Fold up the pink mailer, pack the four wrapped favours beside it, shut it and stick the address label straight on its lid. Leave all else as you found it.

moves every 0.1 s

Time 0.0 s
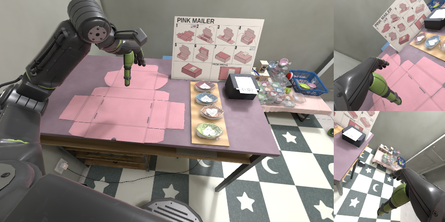C551 R647577290500600501532500595096t515488623i521606624m504606625r487607622l472604602e629557197 L472576358500600500468500405096t515512623i521394624m504394625r487393622l472396602e405572315 E518551

R499501500 L499502501
L499501500 E490497
E469490
E446482
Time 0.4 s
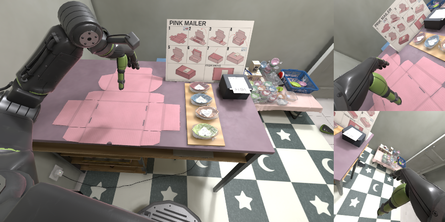C549 R642577300500600501526499597096t515488623i521606624m504606625r487607622l472604602e631558206 L464577355500600500475500403096t515512623i521394624m504394625r487393622l472396602e399573308 E514550

E438479
E452484
L499502501
hold
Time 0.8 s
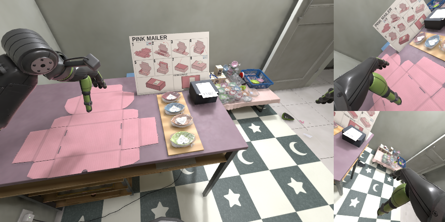C546 R627578324500600501507499600096t515488623i521606624m504606625r487607622l472604602e634559230 L441578345500600500494500400096t515512623i521394624m504394625r487393622l472396602e386574287 E504546

hold
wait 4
Lt500502499i500497498m500499499
Lt500509496i500489495m500493497r500497498l500499499
Lt500517490i500481488m500485491r500489494l499493495
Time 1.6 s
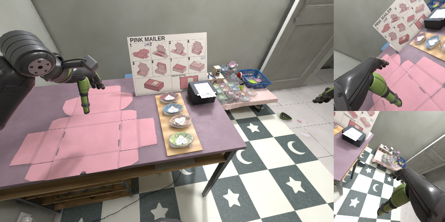C546 R626578326500600501506499600096t515488623i521606624m504606625r487607622l472604602e633559232 L439578344500600500495500400096t515518621i521389622m504389623r487391620l472396602e385574285 E503546

Lt498519487i500480486m500483489r500485491l499489492
Lt499515488i500489490m500484487r500484489l498482484
Lt499508492i500492492m500489491
Lr500494494l499492492
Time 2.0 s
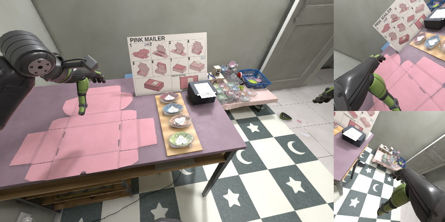C546 R626578326500600501506499600096t515488623i521606624m504606625r487607622l472604602e633559232 L439578344500600500495500400096t514535607i521372609m504371609r487374609l471381590e385574285 E503546

Lt500501498m500498498r500495495
Lt501501499r500496496l499496496
Rt500498499i500503498m500501499 Ll499496496
Rt500491496i500511495m500507497r500504498l500501499
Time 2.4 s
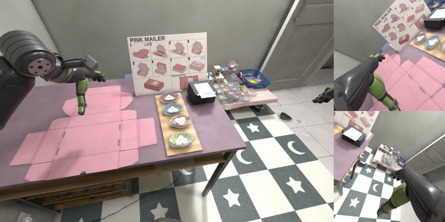C546 R626578326500600501506499600096t515486622i521606624m504607625r487607622l472604602e633559232 L439578344500600500495500400096t515536606i521370607m504370608r487370604l470376585e385574285 E503546

Rt500484491i500519488m500515491r500509495l499507495
Rt501481487i500520486m500516489r500518488l499511492
Rt500485487i500515487m500516487r500519486l498518484
Rt499491492i500508492m500511491
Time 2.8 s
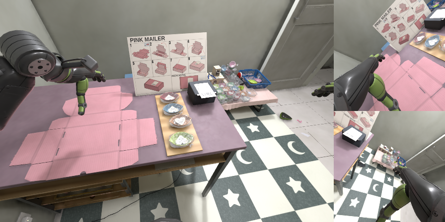C546 R626578326500600501506499600096t515466609i521628609m504626611r487626608l471617592e633559232 L439578344500600500495500400096t515536606i521370607m504370608r487369604l469375583e385574285 E503546

Rt498496496r500507494l499508492
Rt500499499
Rl499504495
R499496501l499504496e500492500 L499497500e501495502
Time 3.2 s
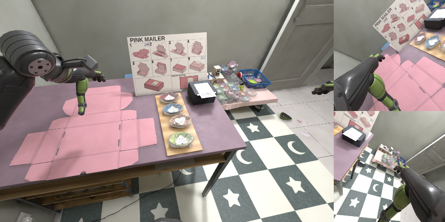C546 R626579326500600500506500600096t515464607i521630607m504630608r487631605l470623586e633559232 L439578344500600500495500400096t515536606i521370607m504370608r487369604l469375583e385574285 E503546

R499489501e500485500 L499490500e501487502
R499482500e500480500 L499484501e501480502
R499483500e500480500 L499483501e501479502
R499488500e500484500 L499487500e501484502
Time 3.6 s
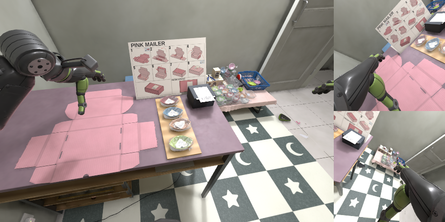C546 R626578326500600501506499600096t515464607i521630607m504630608r487631605l469625583e634559232 L439578344500600500495500400096t515536606i521370607m504370608r487369604l469375583e385575285 E503546

R499495500e500492500
hold
hold
hold
hold
